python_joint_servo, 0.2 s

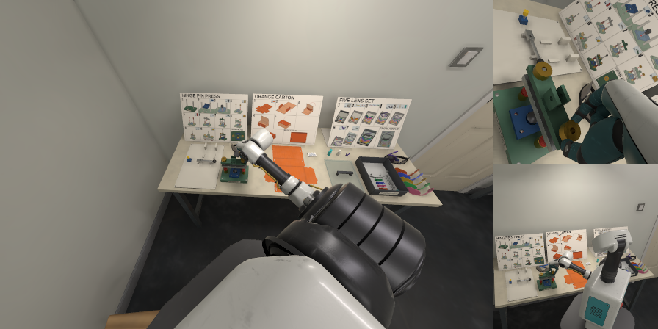R joints 3 32 101 25 -67 13, 467 -403 135, 0 0 -100, 99 -10 0, 11, tips 15 29 124, 16 65 125, 7 45 63, -10 43 56, -22 42 51. Torso joints 454. Base. Head -41 51. Camera 47 -56 763, 47 -41 -78, -66 -75 0
arm.servo_j([0.057, 0.564, 1.770, 0.433, -1.164, 0.224])
arm.gripper.move(0.011)
arm.move_thumb(0.015, 0.029, 0.124)
arm.move_index(0.016, 0.065, 0.125)
arm.move_middle(0.007, 0.045, 0.063)
arm.move_ring(-0.010, 0.043, 0.056)
arm.move_little(-0.022, 0.042, 0.051)
torso.move(0.454)
base.move(0.000, 0.000, 0.000)
head.move(-0.723, 0.888)

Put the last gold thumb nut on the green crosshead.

arm.servo_j([0.117, 0.379, 1.737, 0.003, -1.323, 0.629])
arm.gripper.move(0.000)
arm.move_thumb(0.017, 0.043, 0.120)
arm.move_index(0.017, 0.053, 0.121)
arm.move_ring(-0.010, 0.044, 0.055)
arm.move_little(-0.021, 0.041, 0.052)
